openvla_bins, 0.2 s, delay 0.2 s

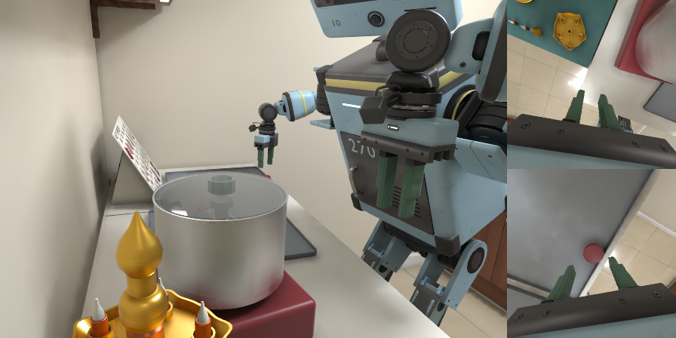R 49 -24 1472, -4 96 27, 55 -20 81, 61. L 194 47 493, -3 96 28, -46 -26 85, 27. Base. Camera 1261, 2 -96 -28

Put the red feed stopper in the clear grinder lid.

128 128 128 128 128 128 142 128 128 128 128 128 128 62 128 128 128
